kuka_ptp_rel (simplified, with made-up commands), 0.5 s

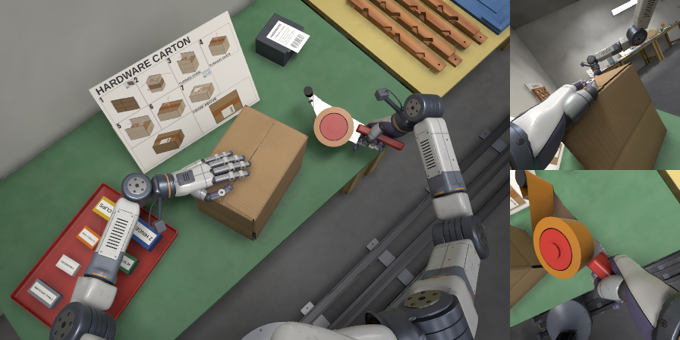R joints 22 43 0 70 64 -93 32, 504 -422 891, -33 70 -63, 68 -28 -67, 0, tips 26 75 93, 22 78 124, 7 31 72, -8 30 67, -15 22 78. L joints 49 23 -62 68 127 -59 -80, 535 -32 942, -14 -58 -80, 0 81 -58, 30, tips 49 -95 72, 26 -135 106, 3 -144 112, -17 -138 104, -39 -120 89. Torso joints 781. Base. Camera 142 43 2030, 35 -14 -93, -39 -92 0

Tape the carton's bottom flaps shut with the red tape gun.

R: PTP_REL {A1 8.21, A2 2.58, A3 -6.12, A4 6.06, A5 -9.05, A6 12.40, A7 -21.22}
R: SET_little({little_x -1.1, little_y -2.1, little_z -5.4})
L: GRIP(15.1)
